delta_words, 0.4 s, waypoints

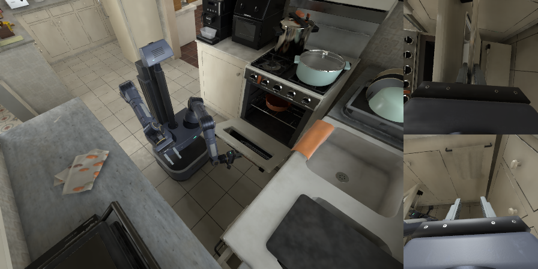R -200 872 533, 60 50 -62, -72 0 -69, 46. L 241 1190 751, 96 13 26, -11 99 -10, 16. Camera 1665, -5 77 63, 100 6 0

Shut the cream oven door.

R left 1 L right 37 up 95 away 34 tipaway 1 tipright 1 close 16
